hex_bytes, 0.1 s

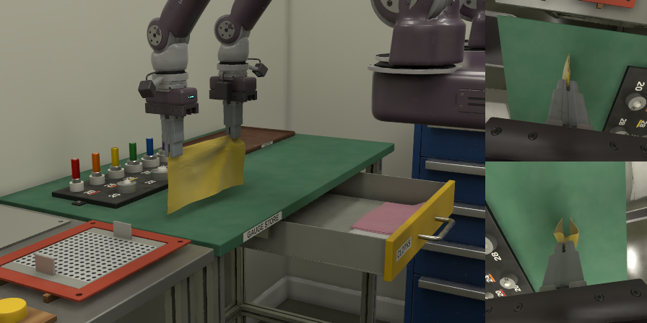R -23 277 1429, 0 100 0, 83 0 -56, 2. L -138 279 1259, 1 100 0, -83 1 56, 3. Base. Camera 1262, 0 23 97, 100 1 0

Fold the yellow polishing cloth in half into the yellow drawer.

7FC7FC802800800800FE58048048038037F9800F4B7B4788800
